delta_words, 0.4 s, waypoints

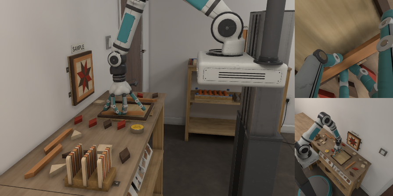R -120 426 1150, 7 100 -2, -18 -1 -98, 19, tips 0 -17 146, 98 -32 141, 10 14 146, -10 14 146, -98 -32 141. Base. Camera 465, 0 30 95, 100 0 0

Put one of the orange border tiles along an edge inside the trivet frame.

R left 3 down 3 away 1 tipleft 1 close 15t500507496i501499499m499494498r501494498l499499499 B500500500
